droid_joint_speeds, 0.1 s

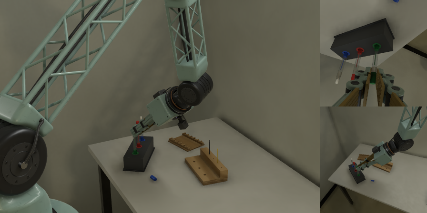R joints 65 49 118 -98 -51 17, 554 -505 154, 71 29 -64, -38 93 0, 12. Torso joints 161. Base. Camera -929 69 895, 84 -38 -38, -42 -91 -3

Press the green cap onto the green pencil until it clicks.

[0.00, 0.02, -0.01, 0.00, 0.00, -0.01, 1.00, 0.000, 0.000, 0.000, 0.00]
